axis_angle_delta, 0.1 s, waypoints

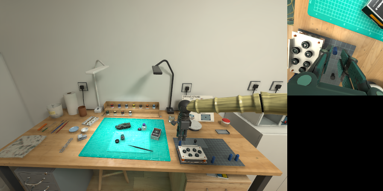R 702 -370 88, -2 -1 -100, 98 -20 -1, 26. Base. Camera 142 -16 646, 91 -15 -38, -16 -99 0

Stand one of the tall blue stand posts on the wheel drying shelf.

position: 0.0 0.0 -3.0; rotation: 0.89 -0.38 0.26 0.5
base: 0.0 0.0 0.0
